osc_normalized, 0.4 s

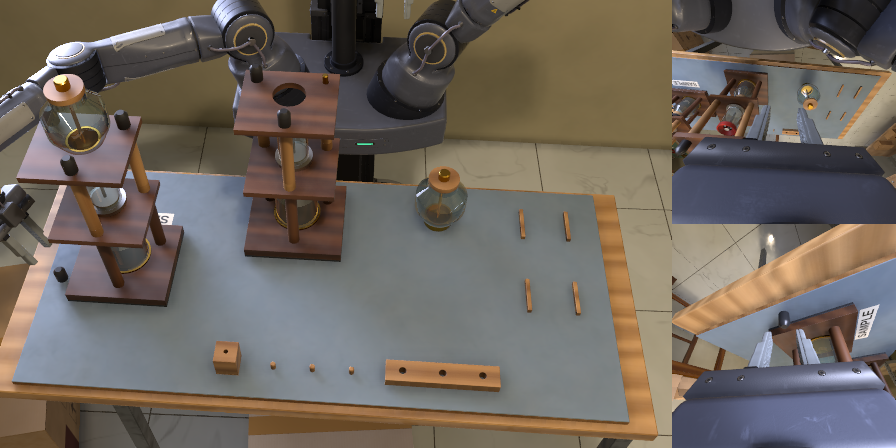R 526 -538 89, 17 47 -87, -94 34 0, 34. L 175 100 398, 26 0 -97, 0 100 0, 38. Base. Camera 1317 86 1280, -60 -5 -80, -7 100 0

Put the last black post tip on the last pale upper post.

[0.032, 0.109, -0.217, 0.001, -0.006, 0.001, 0.38, 0.000, 0.000, 0.000, 0.000, 0.000, 0.000, 0.31, 0.000, 0.000, 0.000]
